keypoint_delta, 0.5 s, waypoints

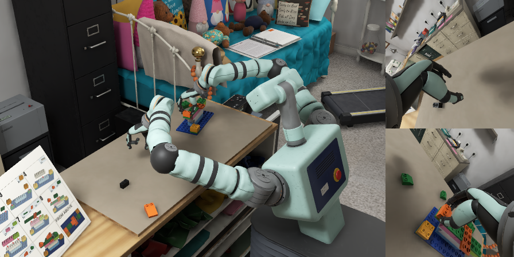R -26 984 1718, -1 100 -1, -92 -1 38, 25, tips 13 21 104, 20 59 105, 5 59 105. L -207 997 1485, 0 100 0, 100 0 -7, 31, tips 13 -9 104, 13 -69 105, 5 -37 63. Base. Camera 1092, 0 53 85, 100 1 0

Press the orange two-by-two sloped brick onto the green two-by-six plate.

R499510501488500504516501493t503533486i498484495m499483494 L499501501505500499496500500t500500500i500500500m500500500 B500500501
